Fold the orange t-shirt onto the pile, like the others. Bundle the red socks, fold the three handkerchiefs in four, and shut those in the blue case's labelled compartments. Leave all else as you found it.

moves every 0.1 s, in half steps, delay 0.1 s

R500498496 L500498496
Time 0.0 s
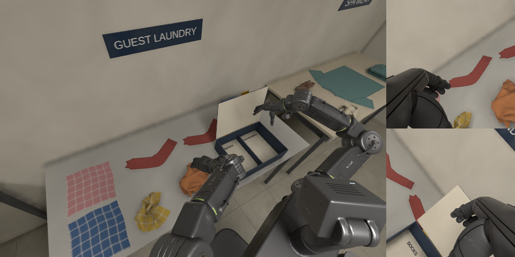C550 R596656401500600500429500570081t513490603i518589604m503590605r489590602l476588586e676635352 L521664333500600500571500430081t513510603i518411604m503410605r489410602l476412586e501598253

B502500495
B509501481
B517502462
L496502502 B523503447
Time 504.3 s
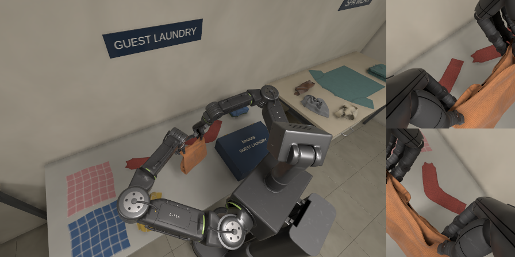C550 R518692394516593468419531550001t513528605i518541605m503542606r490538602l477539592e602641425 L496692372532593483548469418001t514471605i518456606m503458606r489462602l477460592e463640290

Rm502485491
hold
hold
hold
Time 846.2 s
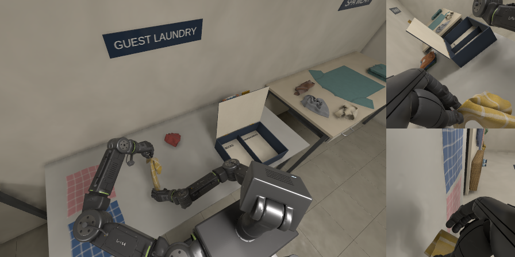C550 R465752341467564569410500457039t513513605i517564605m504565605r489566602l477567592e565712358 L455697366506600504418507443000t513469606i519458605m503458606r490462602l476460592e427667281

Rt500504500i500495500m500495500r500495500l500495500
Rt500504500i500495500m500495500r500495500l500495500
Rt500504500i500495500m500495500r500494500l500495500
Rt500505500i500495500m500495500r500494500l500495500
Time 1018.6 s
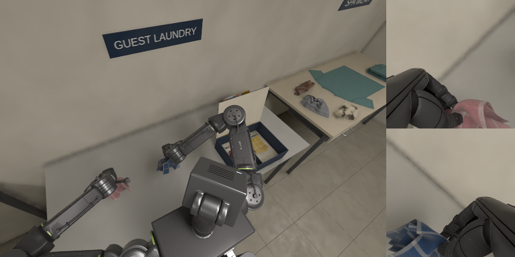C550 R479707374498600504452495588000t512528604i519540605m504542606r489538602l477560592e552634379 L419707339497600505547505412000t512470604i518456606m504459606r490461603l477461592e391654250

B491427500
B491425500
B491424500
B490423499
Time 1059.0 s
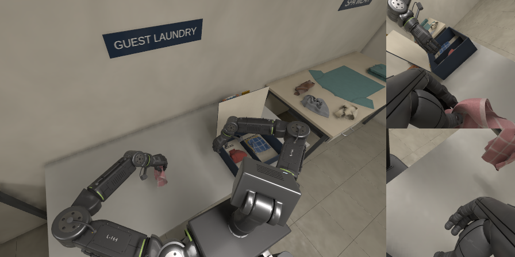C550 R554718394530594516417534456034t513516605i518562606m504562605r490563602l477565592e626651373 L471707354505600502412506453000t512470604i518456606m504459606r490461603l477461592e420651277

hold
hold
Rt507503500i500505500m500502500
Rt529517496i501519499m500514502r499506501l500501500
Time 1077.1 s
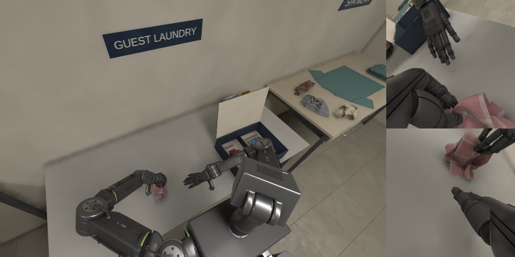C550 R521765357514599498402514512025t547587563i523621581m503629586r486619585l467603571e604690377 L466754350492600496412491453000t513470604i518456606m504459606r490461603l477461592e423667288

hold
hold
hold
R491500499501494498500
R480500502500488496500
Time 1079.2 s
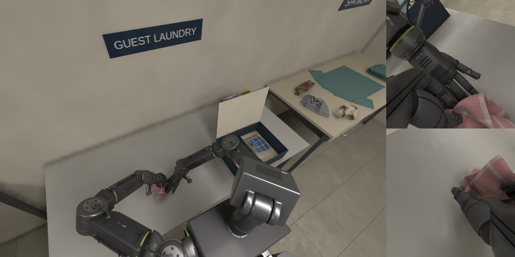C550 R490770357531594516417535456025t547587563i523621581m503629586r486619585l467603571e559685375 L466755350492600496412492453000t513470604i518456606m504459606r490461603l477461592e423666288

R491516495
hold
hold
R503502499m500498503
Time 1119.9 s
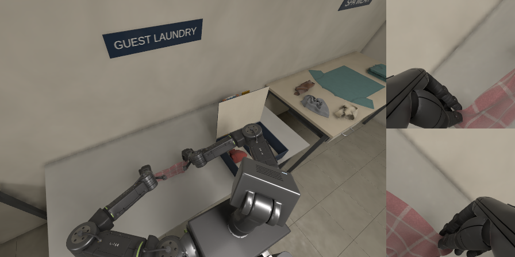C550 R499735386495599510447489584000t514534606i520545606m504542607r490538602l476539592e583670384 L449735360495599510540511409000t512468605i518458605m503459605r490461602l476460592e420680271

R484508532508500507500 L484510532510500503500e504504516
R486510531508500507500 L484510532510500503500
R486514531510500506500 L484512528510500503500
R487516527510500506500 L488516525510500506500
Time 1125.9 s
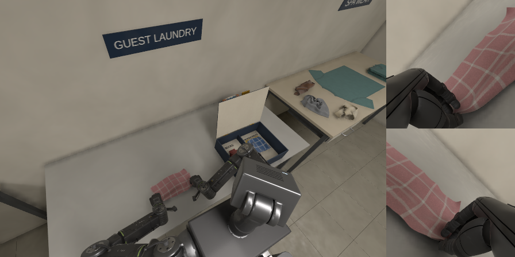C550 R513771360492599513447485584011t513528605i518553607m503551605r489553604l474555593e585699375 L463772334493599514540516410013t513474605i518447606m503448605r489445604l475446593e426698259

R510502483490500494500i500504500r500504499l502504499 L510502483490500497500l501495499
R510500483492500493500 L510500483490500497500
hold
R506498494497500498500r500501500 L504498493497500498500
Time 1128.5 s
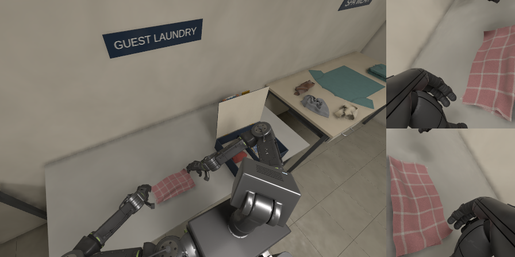C550 R514748370504600500405504529058t513504604i518574606m503575605r489575602l477576591e596663384 L448748335500600500488500401034t513484605i518437605m503437605r490437602l477436591e418673249

R495484525503460499500e493468500 L463482511500528500500e496474511
R494486522504460498500e486462501 L462484513500528500500
R494486522504462498500e477456500 L461484515502528501500
R494486522505460499500e466452499 L461484515500526500500
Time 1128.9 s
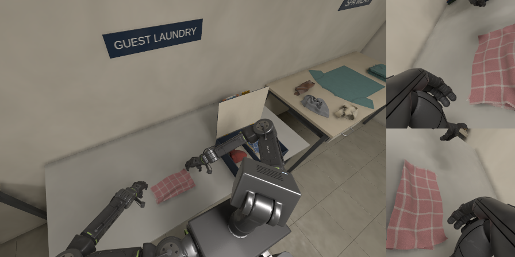C550 R513745374505600503400505505058t513504604i518574606m503575605r489575602l477576591e594657384 L442745338500600500471500404034t513484605i518437605m503437605r490437602l477436591e417668251

R494488522505460499500e458448497 L462484513500526500500
R493486524505460499500e461458496 L462484513500528500500
R491486523507462500500e487492499 L462484513500528500500
R492486521504462500500e514534504 L464484514502528501500
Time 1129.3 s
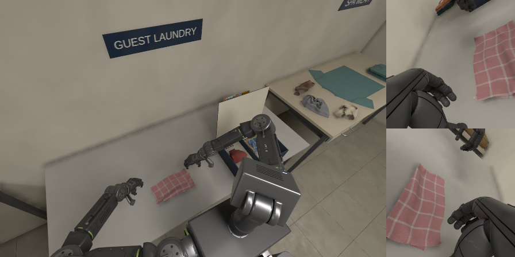C550 R512743378505600506401506484058t513504604i518574606m503575605r489575602l477576591e590650383 L435743340500600500458500409034t513484605i518437605m503437605r490437602l477436591e417668253

R496490519504460500500 L467486513502528501500
R499490518503466499500 L472486512502524501500
R499492513503474499500 L478488510500518500500
R499494506503484499500 L486492504
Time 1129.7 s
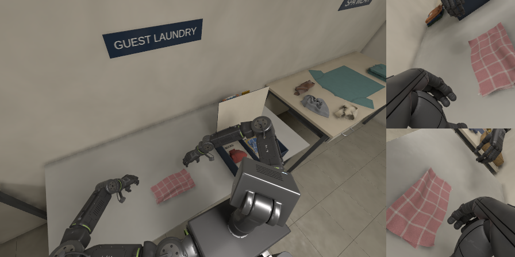C550 R511741382503599510408507462058t513504604i518574606m503575605r489575602l477576591e592656384 L429740343500600501443501418034t513484605i518437605m503437605r490437602l477436591e417669256

L495496501
hold
R503498499
hold
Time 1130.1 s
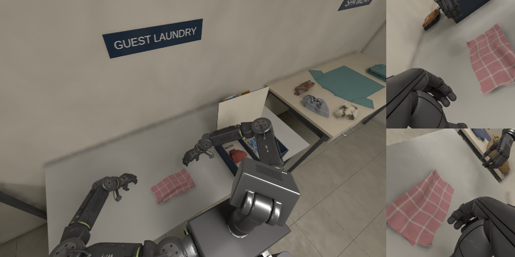C550 R510741383503599511411508456058t513504604i518574606m503575605r489575602l477576591e593658384 L427740343501600500440501420034t513484605i518437605m503437605r490437602l477436591e417669257

hold
hold
R500502500499508502500t500506500i500495500m500494500r500494500l500493501
R499504502497516501500t500512500i500490500m500489500r500489500l500487501
R497508501496526502500t500512500i500489500m500488500r500488500l500488500
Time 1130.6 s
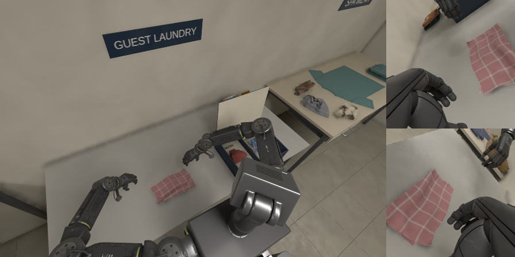C550 R510741384503599511409507458053t513507604i518572606m503572605r489572602l477573592e593658384 L427740344501600500440501420034t513484605i518437605m503437605r490437602l477436591e417669257

R496510502497534501500t500511500i500489500m500489500r500490500l500491499e493498500
R495512501497538501500t501510498i500495499m500497499r500495500l500498500e493500500
R495512504497540501500t500499500i500498500m500499500r500498500l500499500e497508501
R495512504496540502500t500501500i500498500m500498500r500498500l500499500e497510501
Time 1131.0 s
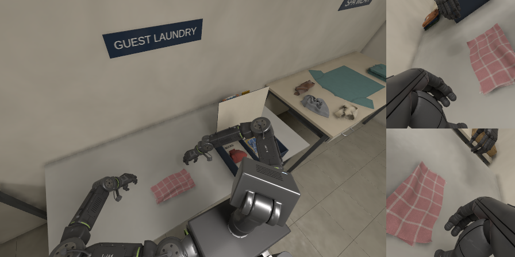C550 R509743384505600508403507477028t513520604i518561605m503561605r489561602l477562592e592657384 L427740344501600500440501420034t513484605i518437605m503437605r490437602l477436591e417669257

R495512504496542502500t501513497i500490498m500495499e502524501
R496512502496542502500t500501500i500498500m500499500r500499500e506530501
R496512502496542502500t500510498i500494499m500497500
R495512504496542502500t499494502i500504501m500501501
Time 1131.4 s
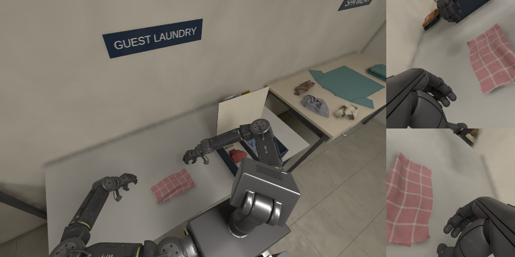C550 R508746385505600504400505505021t513524603i518556605m503559605r489559602l477561592e593662384 L427740344501600500440501420034t513484605i518437605m503437605r490437602l477436591e417669257

R494512503496542502500
R495512504496542502500
R495512504498542503500
R495514504498542503500
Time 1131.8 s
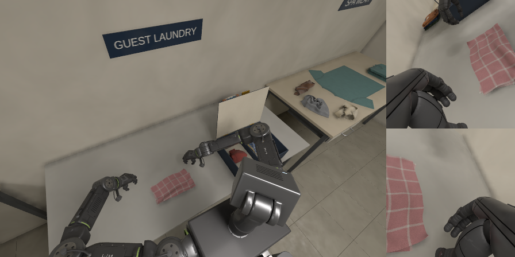C550 R507748386505600501404505527025t513521605i518558605m503559605r489559602l477561592e594667384 L427740344501600500440501420034t513484605i518437605m503437605r490437602l477436591e417669257

R494514503498540503500t500499500
R492516502499540502500
R493518500499540502500
R491520499502542501500e477530496
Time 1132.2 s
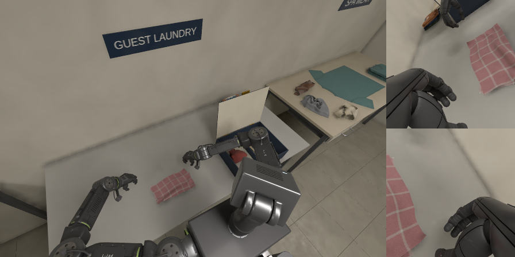C550 R505751387503600498415504553026t512520605i518558605m503559605r489559602l477561592e593676383 L427740344501600500440501420034t513484605i518437605m503437605r490437602l477436591e417669257

R492520498502542501500
R490522497503542502500
R492522498502540501500
R492522498502540501500
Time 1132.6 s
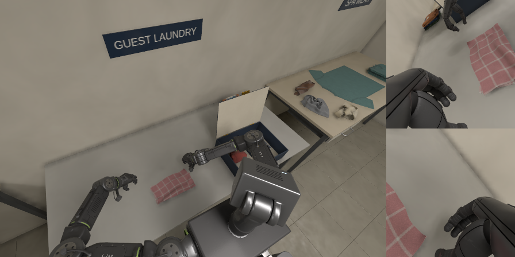C550 R503754387502600498429503570026t512520605i518558605m503559605r489559602l477561592e589680382 L427740344501600500440501420034t513484605i518437605m503437605r490437602l477436591e417669257

R492520498502540501500
R492520498502542501500e458520492
R492520498502542501500e457518491
R491522499503542499500e456520488
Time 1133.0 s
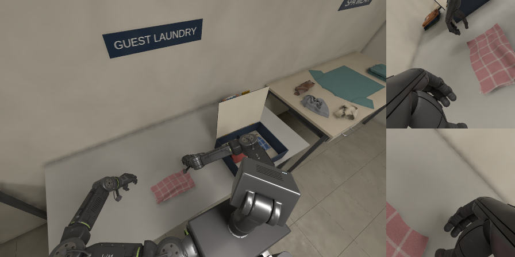C550 R501759387501600498452502588026t512520605i518558605m503559605r489559602l477561592e582686380 L427740344500600500440501420034t513484605i518437605m503437605r490437602l477436591e417669257

R492522498503540499500e460528486
R492522498502540501500e458528485
R492524498502540501500e455520486
R494526499502536501500e454508487
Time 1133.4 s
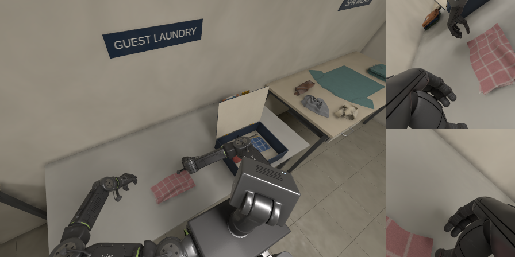C550 R499763386501600498475502597026t512520605i518558605m503559605r489559602l477561592e575690378 L427740343501600500440501420034t513484605i518437605m503437605r490437602l477436591e417669257

R496530500503532499500e451502488
R498534499502520501500e459498490
R498538499502510501500e469504489
R500536500
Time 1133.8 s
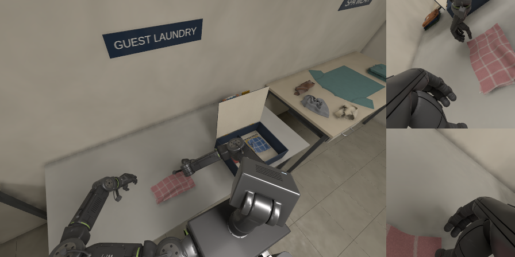C550 R498769387500600499489501599026t512520605i518558605m503559605r489559602l477561592e568690376 L427740343501600500440501420034t513484605i518437605m503437605r490437602l477436591e417669257

R503534499
R503522499
hold
hold
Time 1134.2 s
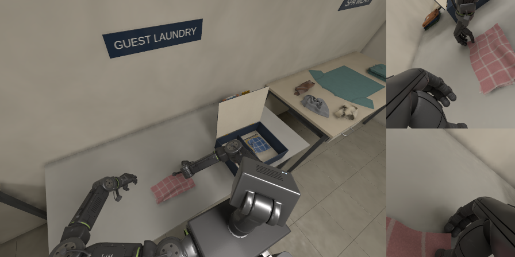C550 R498774387500600499489501599026t512520605i518558605m503559605r489559602l477561592e566693375 L427740343501600500440501420034t513484605i518437605m503437605r490437602l477436591e417669257

hold
hold
hold
R504498500
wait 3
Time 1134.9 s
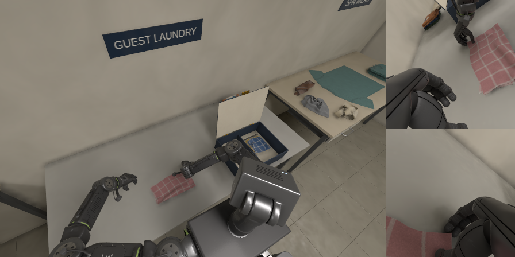C550 R498774387500600499489501599026t512520605i518558605m503559605r489559602l477561592e567693375 L427740343501600500440501420034t513484605i518437605m503437605r490437602l477436591e417669257

Rt500503500i500498500m500497500r500497500l500497500
Rt500506500i500495500m500495500r500495500l500495500
Rm500495500l500495500
Rt500505500i500495500m500495500r500495500l500495500
Rt500505500i500495500m500495500r500495500l500495500
Rt500505500i500495500m500495500r500495500l500495500
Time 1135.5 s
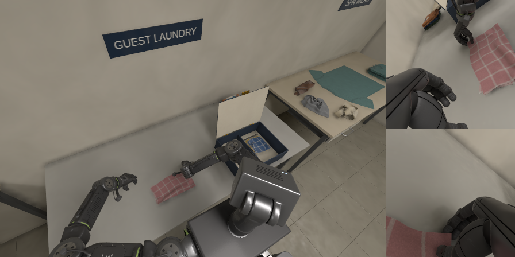C550 R498774387500600499489501599016t513526605i518554605m503554605r489554602l477556592e567693375 L427740343501600500440501420034t513484605i518437605m503437605r490437602l477436591e417669257

Rt500505500i500495500m500495500r500495500l500495500
Rt500505500i500495500m500495500r500495500l500495500
Rt500505500i500495500m500495500r500495500l500495500
Rt500505500i500494500m500494500r500495500l500495500
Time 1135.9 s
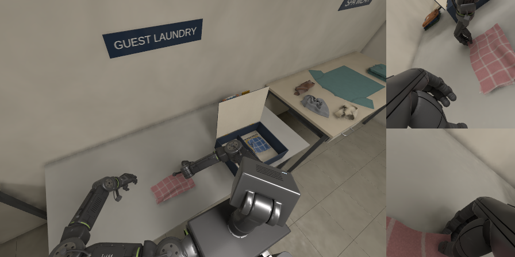C550 R498774387500600499489501599003t513532605i518547606m503547605r489547602l477549592e567693375 L427740343501600500440501420034t513484605i518437605m503437605r490437602l477436591e417669257

Rt500506500i500494500m500494500r500494500l500495500
Rt500506499i500493498m500494499r500494500l500495500
Rt500508499i500496499m500497499r500495500l501495500
Rt501509497i499494498m501497498
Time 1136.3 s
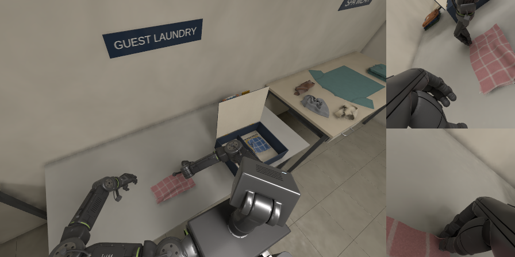C550 R498774387500600499489501599000t512533606i518544606m503542606r489541602l476543592e567693375 L427740343501600500440501420034t513484605i518437605m503437605r490437602l477436591e417669257

Rt502514495i499492497m501496498
Rt502516494i499490496m501494497l500499500
Rt502516495
hold
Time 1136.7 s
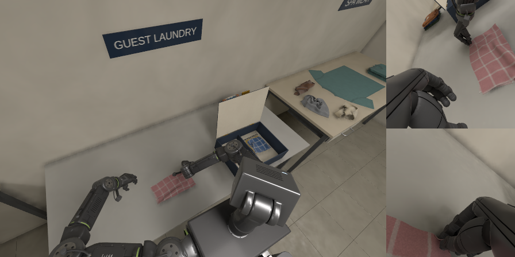C550 R498774387500600499489501599000t512535605i519543606m503543606r489539602l477540592e567693375 L427740343501600500440501420034t513484605i518437605m503437605r490437602l477436591e417669257

hold
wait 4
R502500497
hold
hold
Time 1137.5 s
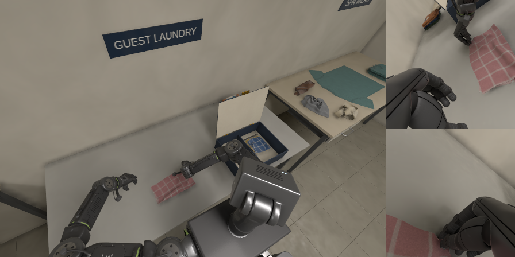C550 R498774387500600499489501599000t512536605i519543606m503543606r489539602l477540592e567693375 L427740343501600500440501420034t513484605i518437605m503437605r490437602l477436591e417669257

hold
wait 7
R503490495500498500500
R502482492500496500500
R504474489500494500500
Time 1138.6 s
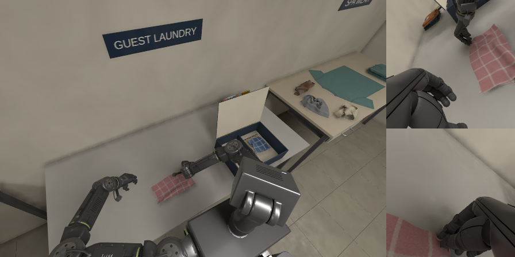C550 R498772386500600499488501599000t512536605i519543606m503543606r489539602l477540592e567692375 L427740344501600500440501420034t513484605i518437605m503437605r490437602l477436591e417669257

R505470487500492500500e502472513
R505466484500492500500e494460515
R504464481500490500500e494458515
R506466478500492500500e493458512
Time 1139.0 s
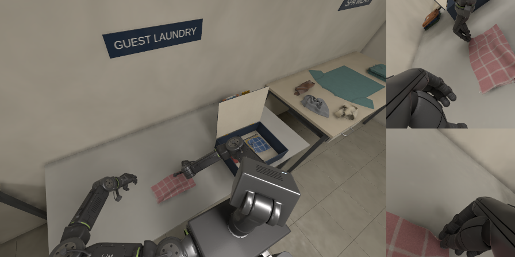C550 R499767383500600500483500599000t512536605i519543606m503543606r489539602l477540592e567687377 L427740343501600500440501420034t513484605i518437605m503437605r490437602l477436591e417669257

R508468474500490500500e496458511
R509470473500492500500e495464509
R510472471498490499500e493464508
R511474469498492499500e485458505
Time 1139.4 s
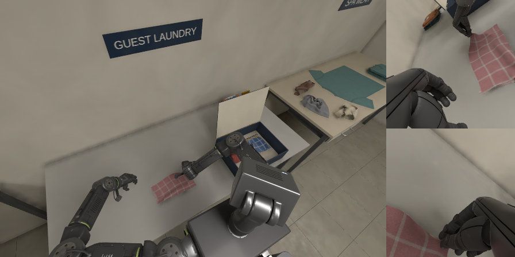C550 R499762379500600500479500598000t512536605i519543606m503543606r489539602l477540592e567681379 L427740343501600500440501420034t513484605i518437605m503437605r490437602l477436591e417669257

R509474468500490500500
R510476467500492500500
R512480468500492500500
R514486464498492499500e495482501
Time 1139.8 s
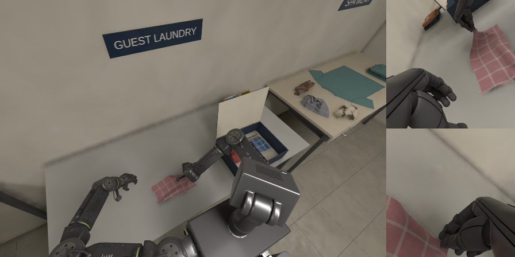C550 R501758374500600500473500596000t512536605i519543606m503543607r489539602l477540592e565675380 L427740343501600500440501420034t513484605i518437605m503437605r490437602l477436591e417669257

R516490465498492499500e482472499
R516494465500492500500e480474498
R516496465500492500500e489486498
R514496469500492500500e497500498
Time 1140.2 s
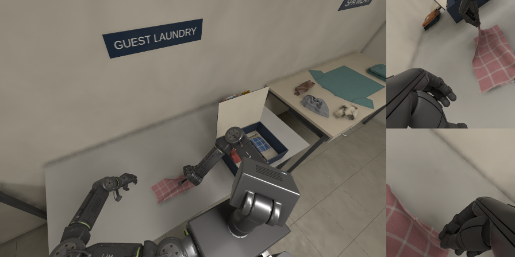C550 R503756367500600500468500595000t512536605i519543606m503543607r489539602l477540592e563671380 L427740343501600500440501420034t513484605i518437605m503437605r490437602l477436591e417669257

R513498473
R510498483
hold
hold
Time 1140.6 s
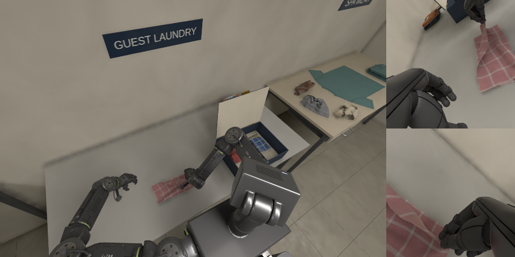C550 R505756364500600500466500594000t512536605i519543606m503543607r489539602l477540592e564671380 L427740343501600500440501420034t513484605i518437605m503437605r490437602l477436591e417669257

hold
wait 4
R504504505
R508508509
R512512516
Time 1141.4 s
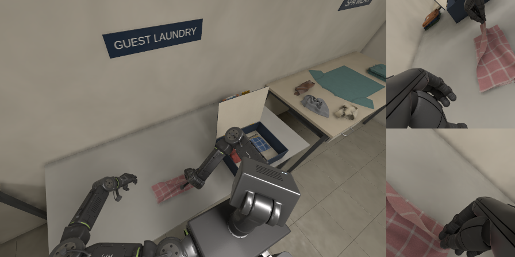C550 R505757364500600500466500594000t512536605i519543606m503543607r489539602l477540592e564672380 L427740343501600500440501420034t513484605i518437605m503437605r490437602l477436591e417669257

R513514517
R512516519498500499500
R511518520
R509520524497502498500
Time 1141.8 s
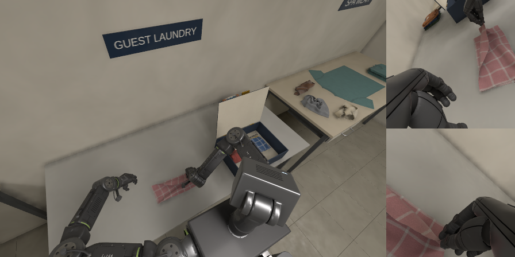C550 R506759367501600499466501594000t512536605i519543606m503543607r489539602l477540592e566673380 L427740344501600500440501420034t513484605i518437605m503437605r490437602l477436591e417669257

R509520524494502499500
R508520523494504499500
R507520525494504499500e506502501
R505520524494504499500
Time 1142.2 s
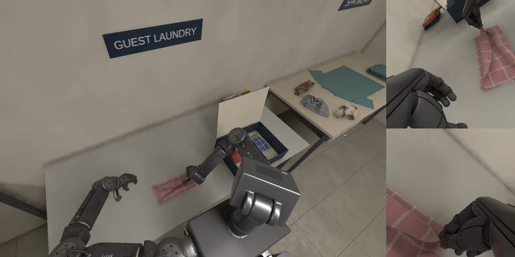C550 R507763371502600496468505594000t512536605i519543606m503543607r489539602l477540592e568674381 L427740343501600500440501420034t513484605i518437605m503437605r490437602l477436591e417669257

R502520524492504498500
R500520523492506498500
R499520525492508498500
R499520522494508499500
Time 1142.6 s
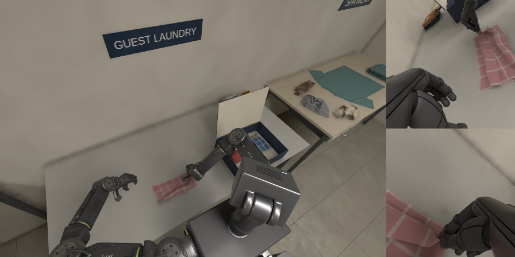C550 R507768376503599490471510595000t512536605i519543606m503543607r489539602l477540592e569675381 L427740343501600500440501420034t513484605i518437605m503437605r490437602l477436591e417669257

R498518520494508499500e504520498
R497516517494506499500e506524497
R500514516e506524497
R501508510498502499500e508516498
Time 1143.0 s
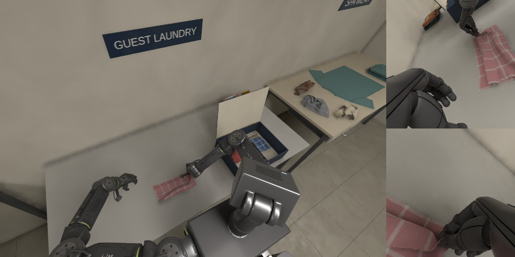C550 R507770379504599487475514596000t512537605i519543606m503543607r489539602l477540592e569678380 L427740343501600500440501420034t513484605i518437605m503437605r490437602l477436591e417669257

Re501508498
hold
R503500499
hold
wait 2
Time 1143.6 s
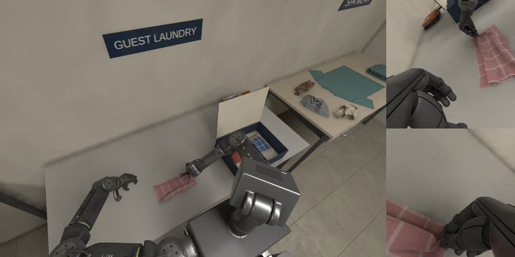C550 R507771380504599486476514596000t512537605i519543606m503543607r489539602l477540592e570680380 L427740343501600500440501420034t513484605i518437605m503437605r490437602l477436591e417669257

R502490501503500502500
R499482502508498502500
R495472504514496504500
R495468504518496506500
R494462503521494508500
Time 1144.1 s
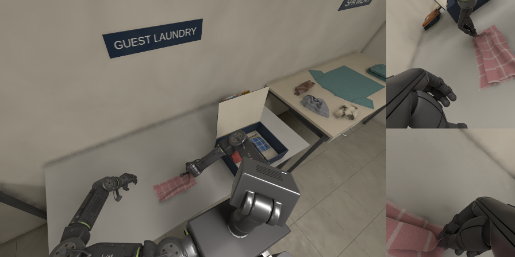C550 R506769381503599490475510596000t512536605i519543606m503543607r489539602l477540592e570679380 L427740344501600500440501420034t513484605i518437605m503437605r490437602l477436591e417669257

R493462505523492509500
R491464504526490508500
R490468506526490508500e488486500
R491474508526490508500
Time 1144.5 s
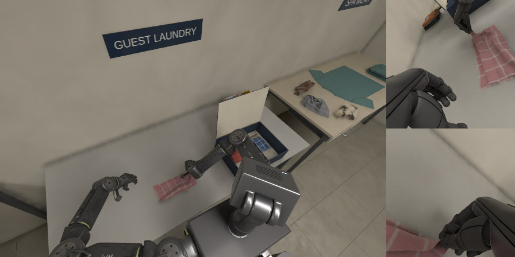C550 R504763382499600504470496595000t512536605i519542606m503543607r489539602l477540592e570676381 L427740343501600500440501420034t513484605i518437605m503437605r490437602l477436591e417669257

R489484515524492510500
R490496517524492510500
R492506518523494509500
R493512519518494508500
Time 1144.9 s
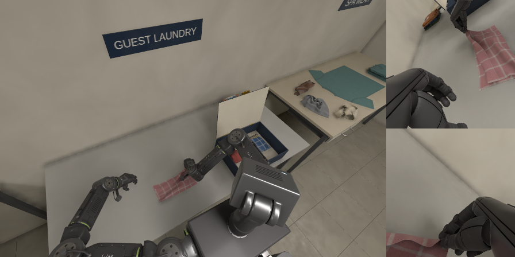C550 R502759385493598519466480592000t512536605i519542605m503543606r489539602l477540592e568676381 L427740343501600500440501420034t513484605i518437605m503437605r490437602l477436591e417669257

R494512518515496506500
R497508510
R500504504
hold
